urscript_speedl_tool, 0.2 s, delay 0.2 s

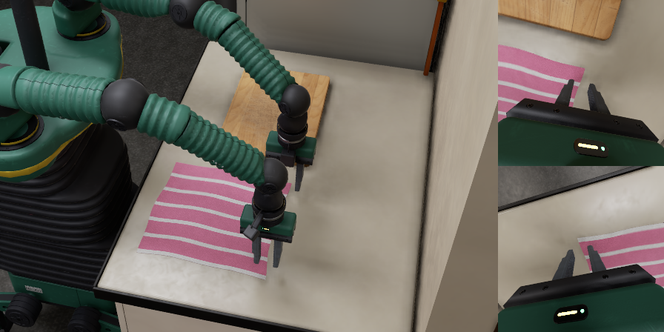R 45 1306 1012, 0 100 0, -97 0 24, 32. L 102 1308 1244, 0 100 0, 97 0 -24, 34. Base. Camera 2070, 0 71 71, 100 0 0

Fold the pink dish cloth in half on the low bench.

speedl(in_tool([-0.005, 0.009, 0.057, 0.00, 0.00, -0.02]), a=5) # right
rq_move(182) # right
speedl(in_tool([0.009, -0.005, 0.053, 0.00, 0.00, 0.00]), a=5) # left
rq_move(177) # left
set_base([0.000, 0.000, 0.00])
